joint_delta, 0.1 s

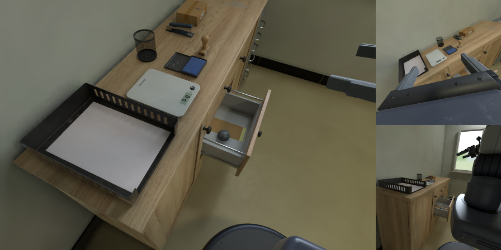R joints 103 -1 122 78 73 61, 203 -310 790, 88 -35 -31, -37 -93 2, 110. Torso joints 480. Camera 336 58 998, 23 -54 -81, -91 -42 3

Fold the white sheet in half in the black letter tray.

R481490500490484515500
